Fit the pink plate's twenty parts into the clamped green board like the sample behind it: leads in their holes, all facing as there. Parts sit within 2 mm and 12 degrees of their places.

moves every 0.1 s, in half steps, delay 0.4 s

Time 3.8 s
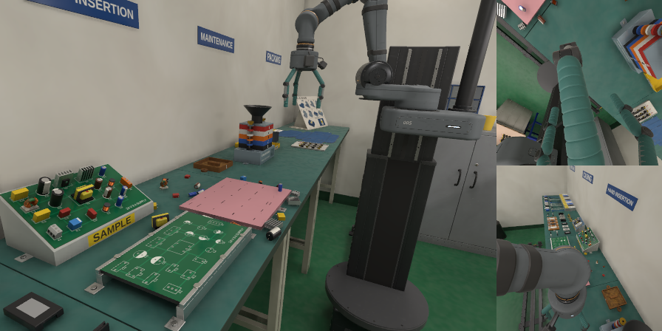C516 R549519525501600500408501539128e600417519

hold
R507500482500490500500
R516500455500472500500
R526498425500454500500
R535498404500442500500
R539498394500436500500
R539498392498434500500
R541498392498432498500
R541498392498432498500
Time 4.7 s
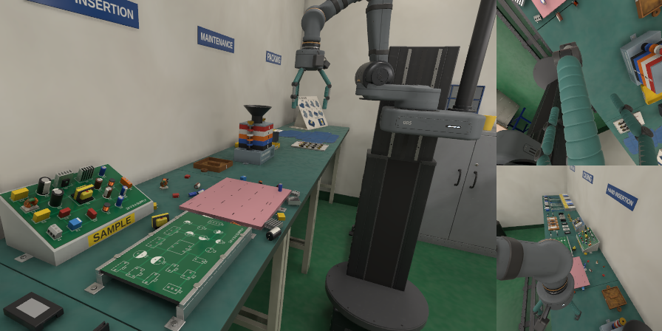C516 R553519513501600500401501515128e603417516

R539500392498434498500
R539500392498434498500
R541498392498434500500
R541498390498434500500
R539498390498434500500
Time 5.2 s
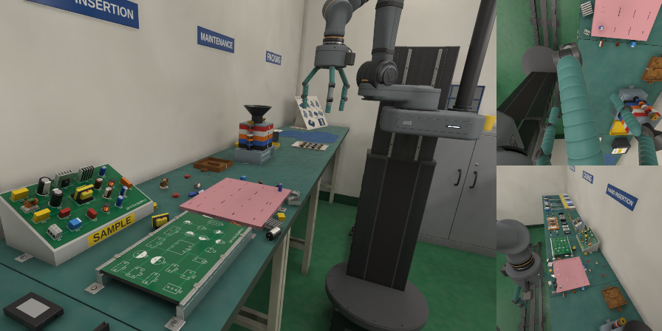C516 R564519484500600501411500454128e611416508

R539498392498434498500
R539498392498434498500
R539498392498434500500
R535500402498440500500
R530500420498450500500
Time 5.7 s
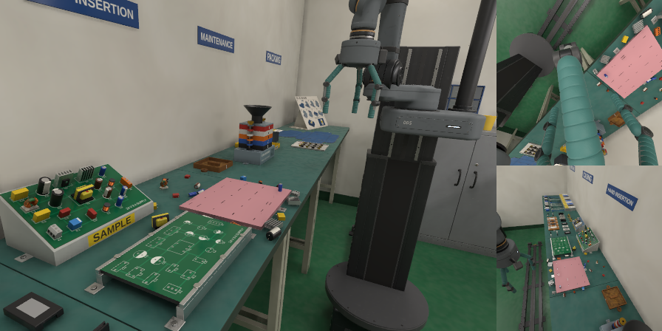C516 R576518455500600501456501410128e609416497

R518498449498468500500
R507498480
hold
hold
hold
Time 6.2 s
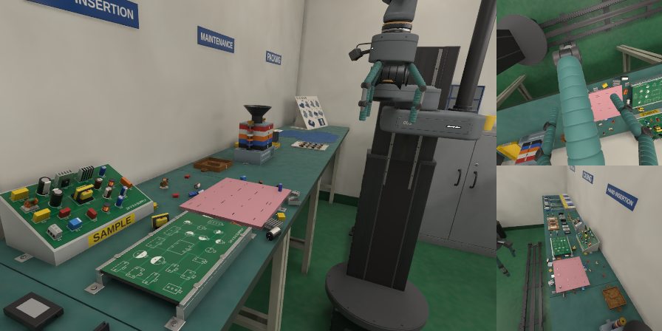C516 R585518431500600501509501400128e607418480

hold
hold
B502500496
B505500490
B509500483
B513500476
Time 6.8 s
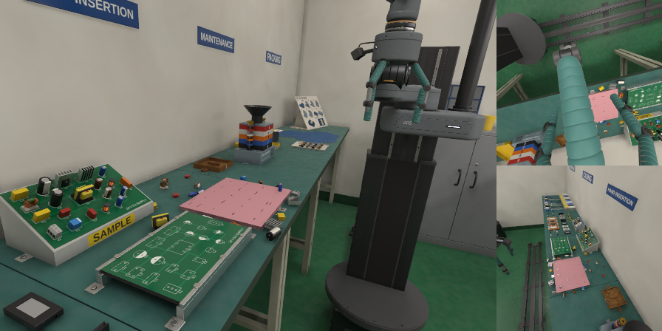C516 R586518429500600500511500401128e607418478

B517501469
B520501463
B524501456
B527503451
B531505445
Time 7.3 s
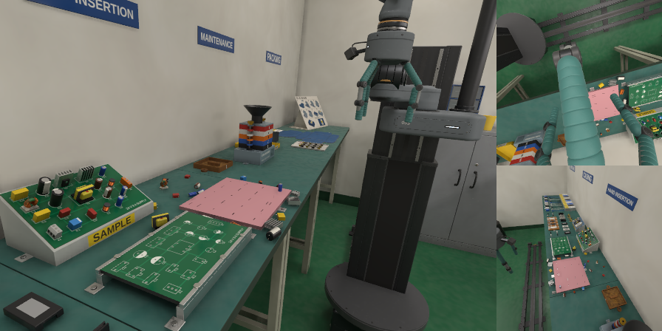C516 R580518430500600500506500400128e603418477

B536506440
B539509436
B542512432
B545514428
B548518424
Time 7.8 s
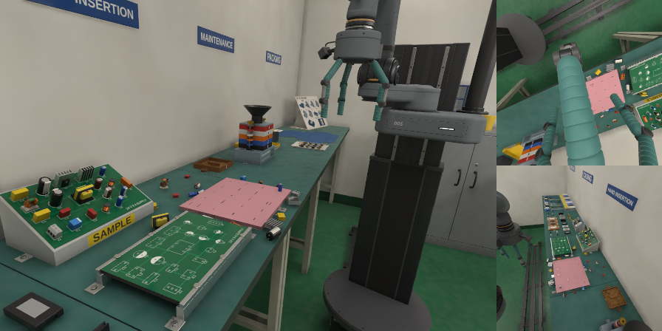C516 R560518431500600500489500401128e592418474

B548523421
B549526419
B550529417
B548534417
B546538416
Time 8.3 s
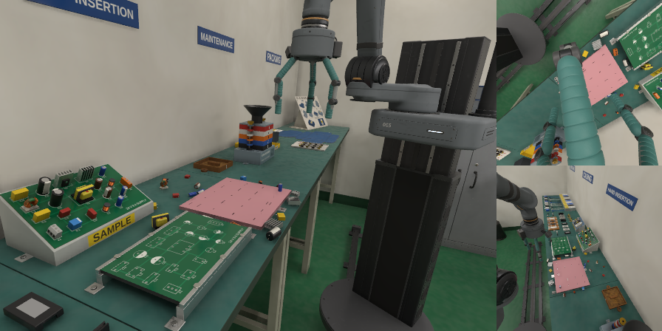C516 R534518434500600500463500407128e575418467

B544540416
B542542416
B538544417
B533545419
B529545421
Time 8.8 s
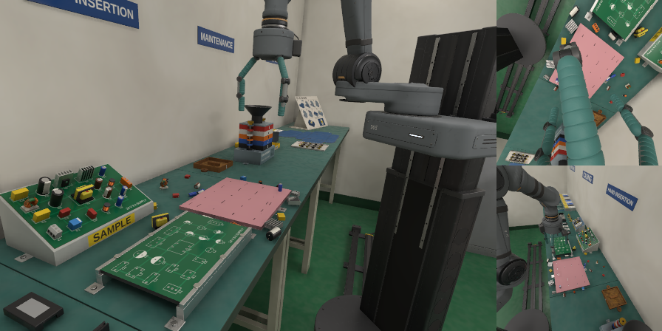C516 R512518440500600500436500423128e561418459

B525544424
B521542428
B517540432
B513538436
B510535440
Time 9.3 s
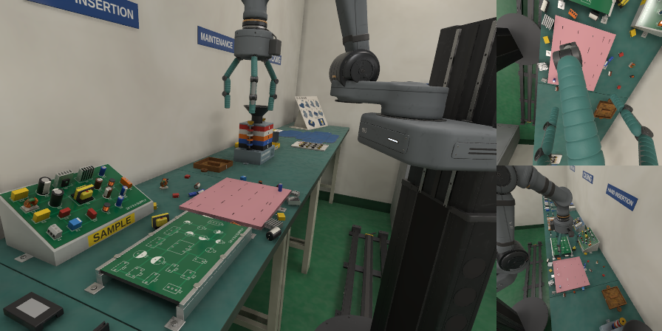C516 R500518447500600500416500446128e553418450

B508531445
B506527451
B504524457
B502520463
B501516470
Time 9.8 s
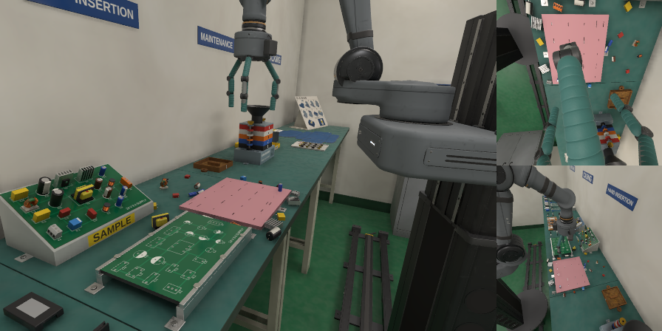C516 R500518453500600500405500469128e552418443

B501512476
B501509483
B500506490
hold
hold
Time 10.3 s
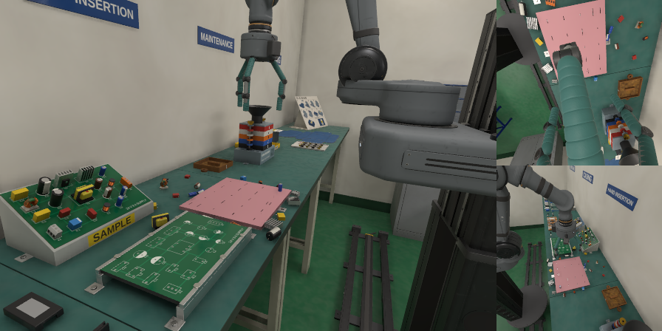C516 R504518457500600500401500485128e554418439

hold
hold
hold
hold
R500504500
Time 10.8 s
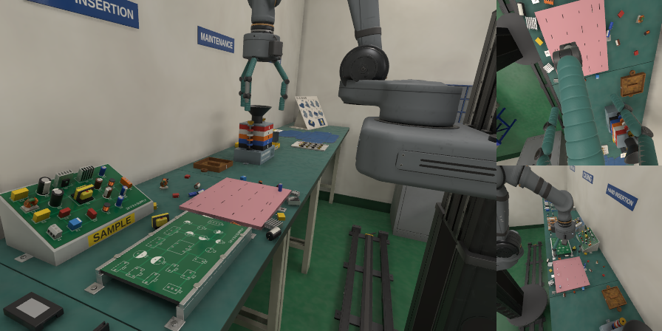C516 R506518458500600500401500488128e555418438

R500514500e500514500
R500528500e502530500
R500540500e500540500
R500548500e496542502
R500548500e496542502
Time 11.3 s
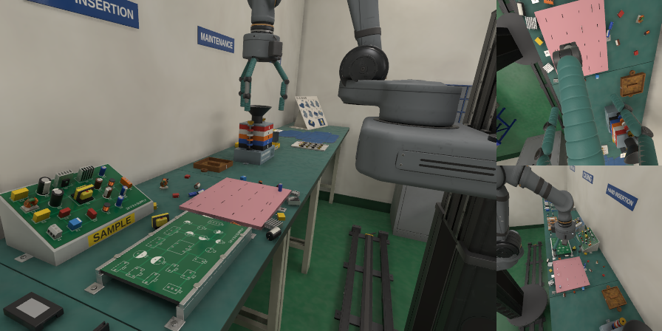C516 R506518458500600500401500488128e554418438

R500546502e498542500
R500542500e500542500
R500540500e500542500
R500540500e500542500
R500542500e500542500
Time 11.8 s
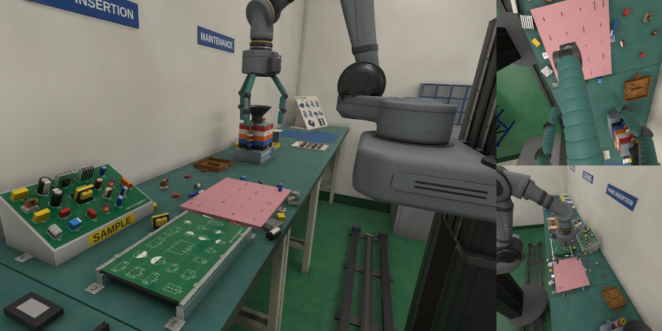C516 R506529458500600500401500488128e554428438

R500540500e500542500
R500542500e500542500
R500540500e500542500
R500540500e500542500
R500534500e504540498
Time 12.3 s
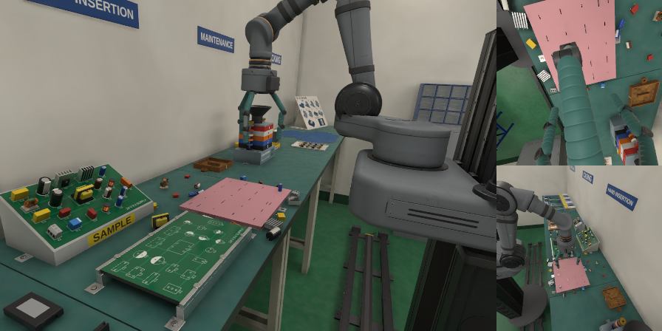C516 R506541459500600500401500488128e554439438

R500522500e506534498
hold
hold
hold
hold
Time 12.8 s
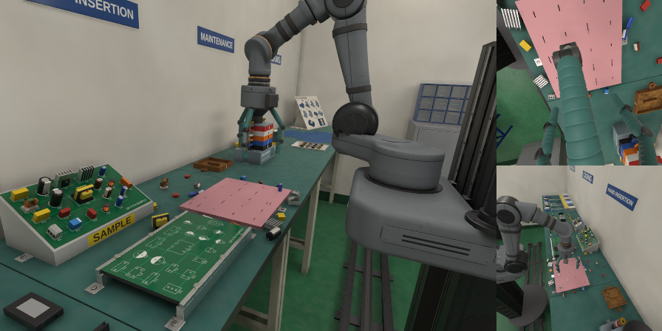C516 R506552459500600500401500488128e554451438

hold
R496506490500510500460
R491512480500522500460
R487518471500534500460
R482522463500540500460
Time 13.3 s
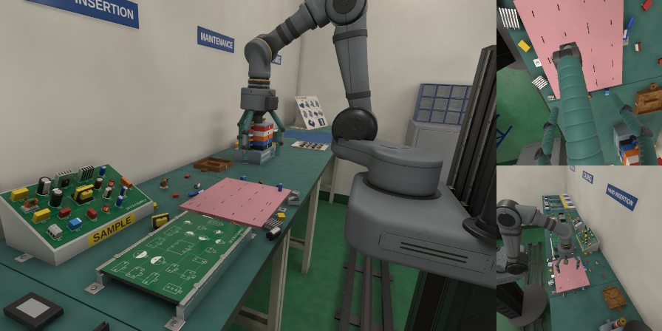C516 R506553459500600500401500488128e555453438

R482522459500544500460
R482522459498546500460
R482522459498546502460
R482524461500546500460
R482522461500546500465
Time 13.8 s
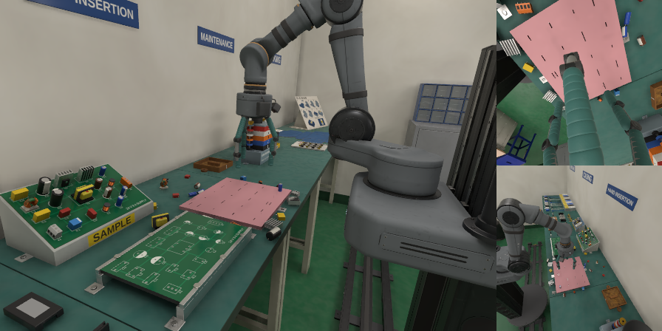C516 R502557451500600500401500515099e551453436

R482522461498544500500
R486518467498536502500
R489512477500526502500
R493506486500514500500
R498502496
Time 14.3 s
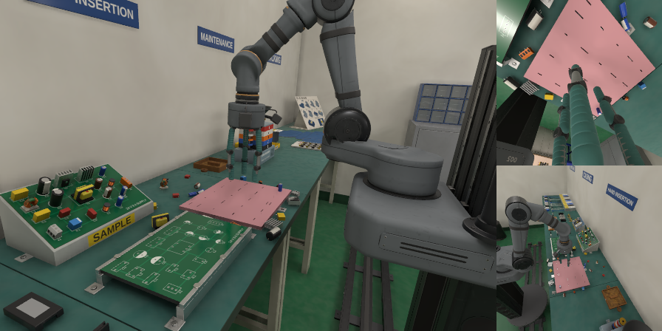C516 R498563440500600500417500556054e544453431

hold
hold
R495504524500516500485
R489508553500532500500
R484512581500548500500
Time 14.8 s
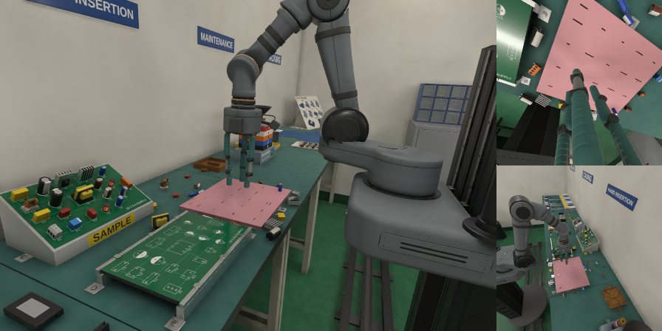C516 R496565436500600500427500569042e541454429

R483514597500558500500
R481514603500562500500
R479514605500564500500
R479516605502564502500
R479516605502564502500
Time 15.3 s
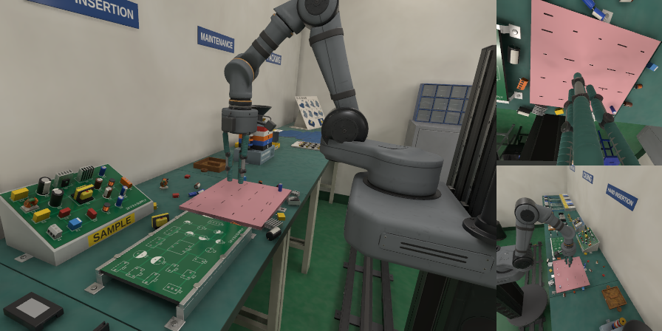C516 R493567449501600500449501586027e537455433

R479514607502564500500
R479514607502564500500
R479514603502564500500
R481514601504562500500
R482512585504552502500
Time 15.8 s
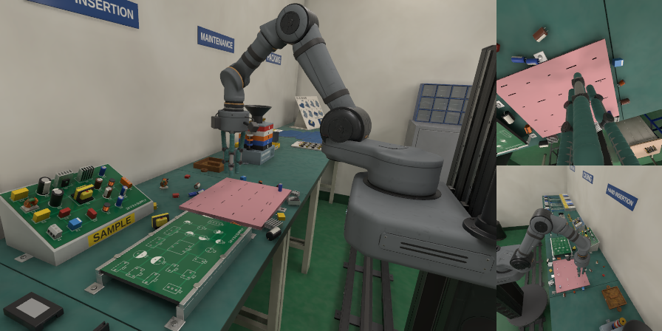C516 R487571477501600499507501600027e528463449

R485508563502538502500
R492504534502520502500
hold
hold
R498498498502500500500
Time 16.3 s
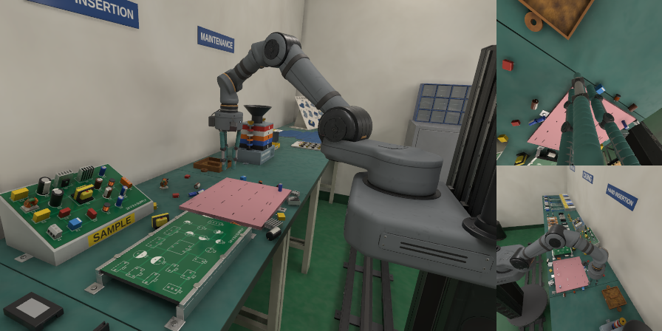C516 R482575502501600499558500582027e521477465

hold
hold
R471500489500484504500
R441500479502466508500
R410502468504450510500
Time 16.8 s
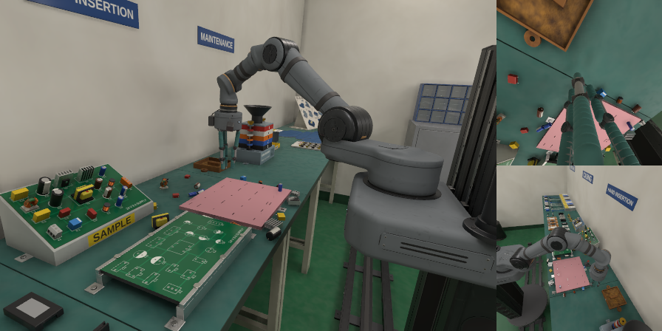C516 R481575505501600500562500578027e520479468

R392500461507438514500
R386500457509434516500
R384500458511432516500
R382500458511434516500
R386502459513436513500
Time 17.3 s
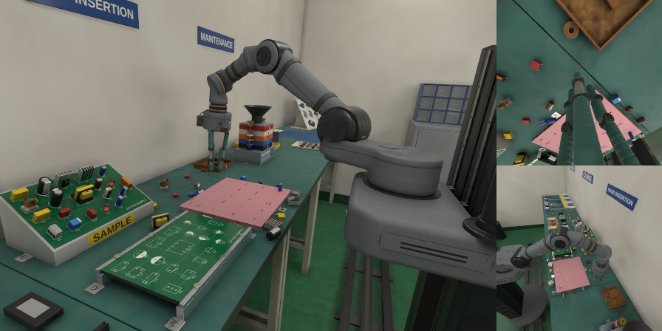C516 R466575500495600501538501593027e515482465

R404500467513446511500
R427500475511460512500
R461500490506478508500
hold
R498498502
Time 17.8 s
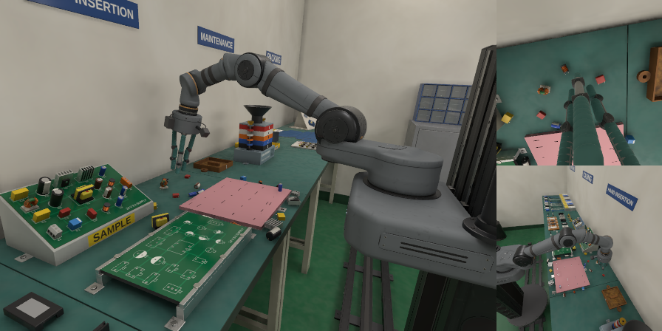C516 R436576488481598502477493597027e502491458

hold
R500500500
R500504500
R496516500500502500500
R492528502
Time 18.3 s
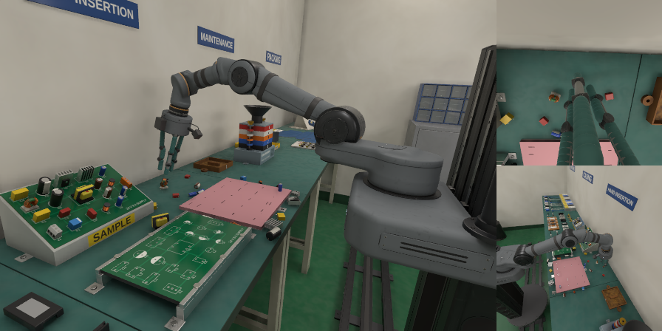C516 R429575485477597503464489593027e498496456

R490534502
R492534502
R496522500
R498510500
hold
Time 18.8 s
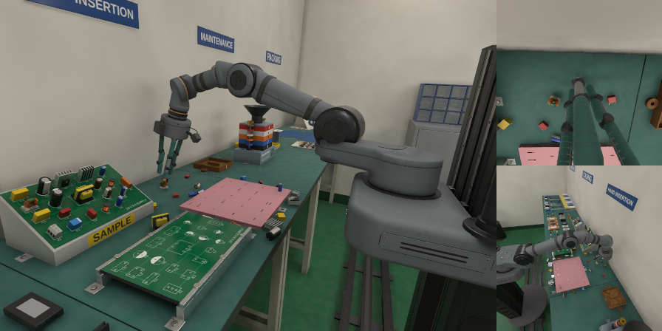C516 R428580486477597503465489593027e497498456

hold
hold
R500500500500500500487
hold
hold
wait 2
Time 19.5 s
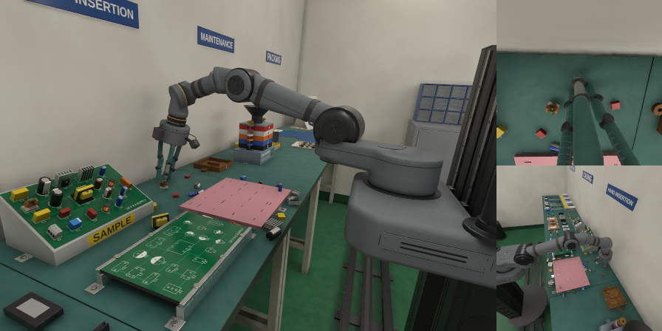C516 R427584486477597503465489593027e496501456

hold
hold
hold
R500494500
R500484500
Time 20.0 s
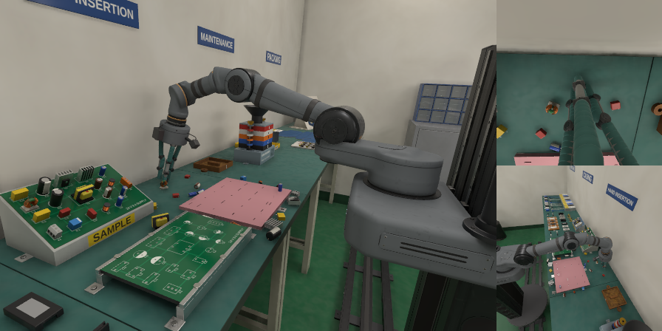C516 R427584486477597503465489593017e496502456

R504470498500498500500
R512462489500490498500
R536468464502470494500
R561480437502450492500
R576490422502438492500
R582496420500434492500
R582500418500432492500
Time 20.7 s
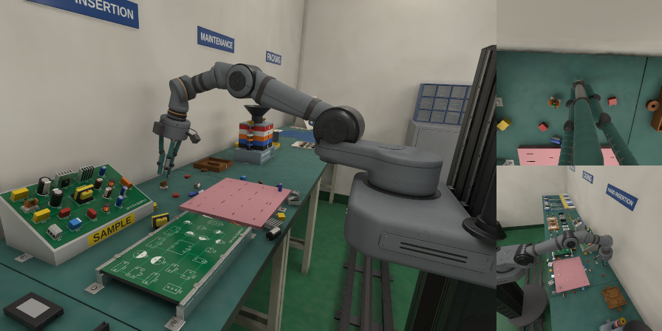C516 R428578485477597503462489592017e497498456

R582502418498432494500
R584502418496432494500
R582500418496432496500
R580500418494432498500
R582502416492432500500e545478484
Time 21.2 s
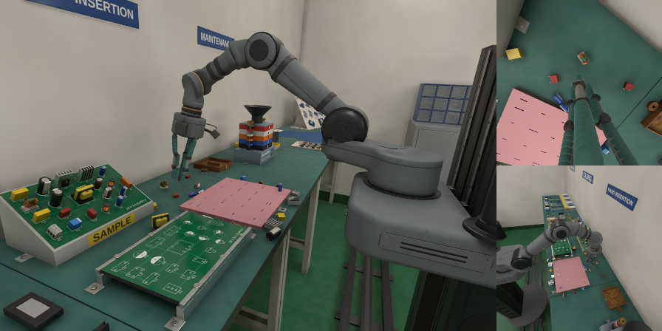C516 R447575466483598494419490558017e510478450

R578504420492434502500e543480484
R573506426492438502500e533486484
R550518448494456500500
R529530471496476500500
R510524490
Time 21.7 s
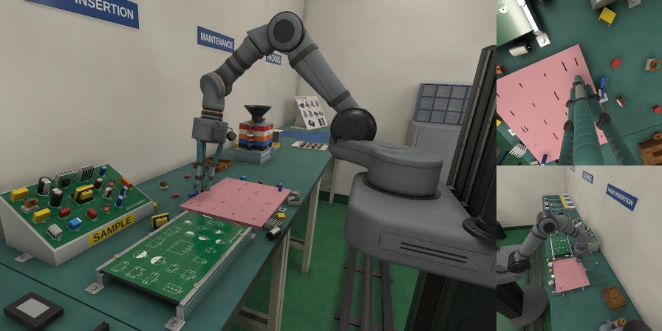C516 R470575444492598483400491498017e523468444

R502512498498498500500
hold
hold
R500500500
hold
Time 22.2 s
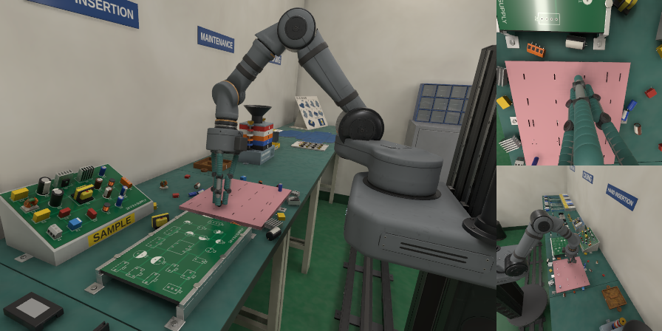C516 R482580432497597477407489465017e527467442

R500500500500500500510
R500500500500500500505
hold
hold
hold
R500492500
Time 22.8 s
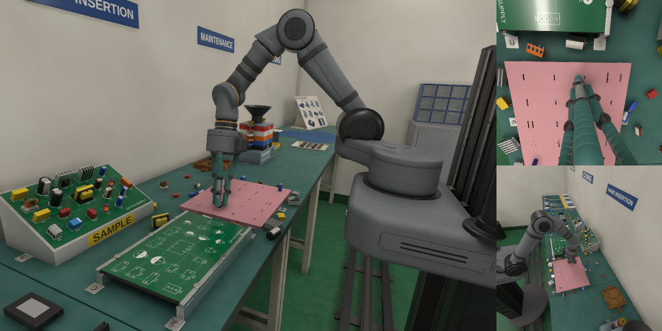C516 R482581432497597476407488465018e527468442

R498482502500502500500
R489476515502510496500
R476478533504522494500
R453484560508542490500
R436488585511560485505
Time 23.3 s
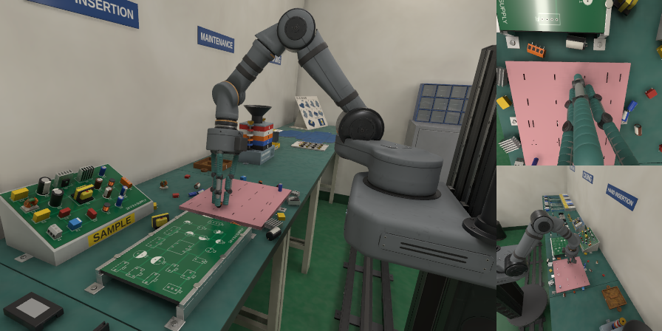C516 R482579432497597476407488466022e527467442

R427492598515568485500
R425494602515570487500
R425492602516570491500
R427492600518568493500
R438494583516558495500
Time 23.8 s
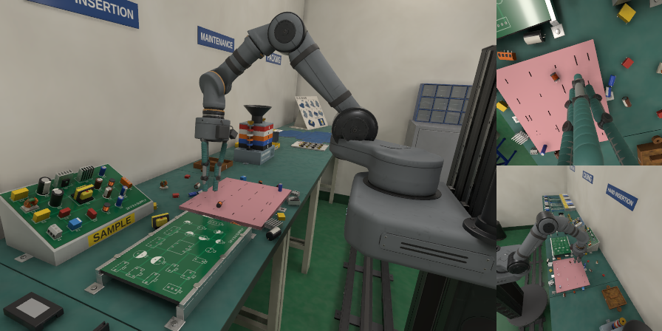C516 R471574447499599484400499501024e522469445

R453496562512544499500
R476498535508524502500
R493500512504508502500
R498500500
hold
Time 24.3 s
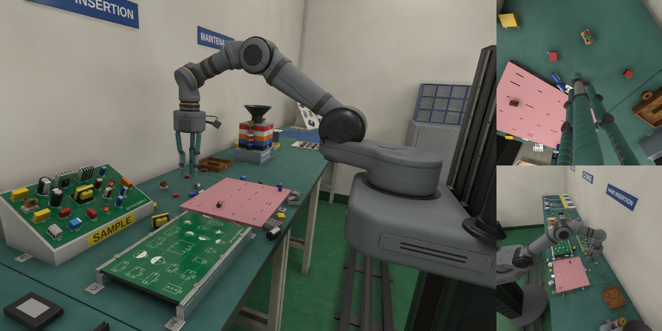C516 R452572472501600497418503557027e505482450

R502500496500502500500
R513500479500514500500
R528500457500530500500
R545498432500548500500
R558498415500560500500
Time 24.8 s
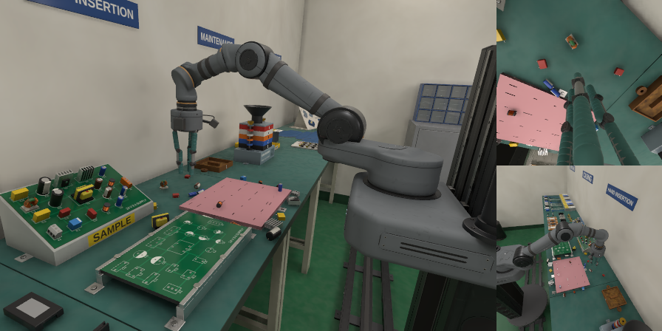C516 R450572474501600500422501563027e503485451

R564500409500566500500
R565500405498568498500
R565500405498568498500
R564502409498566498500e542466458
R552502425498554498500e535476468
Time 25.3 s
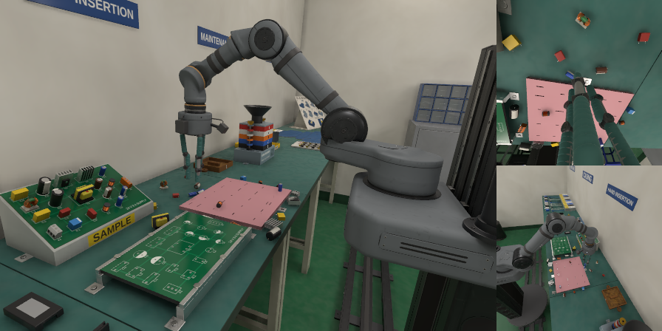C516 R461572459500600501452499588027e511474444

R539500446498540496500
R521502471498522496500
R508502490498508498500
hold
hold
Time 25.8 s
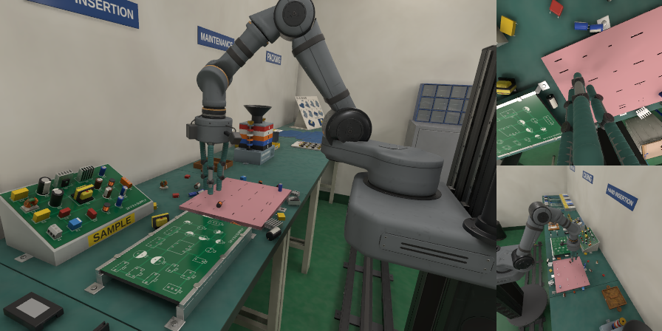C516 R477572436500600501507499600027e523462432

R508514490
R515530479
R515538481
R510538490
R504526498
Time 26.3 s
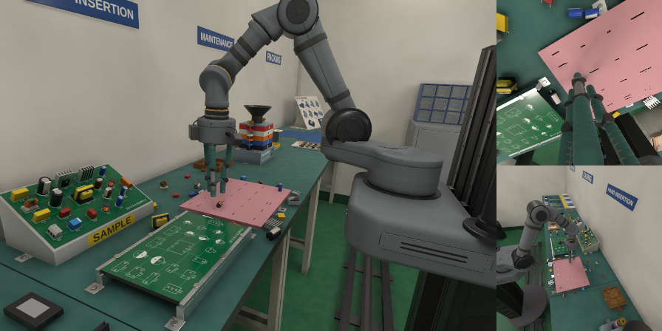C516 R479573434501600500514500599027e524461430

R500512500
hold
hold
R500500500500500500487
hold
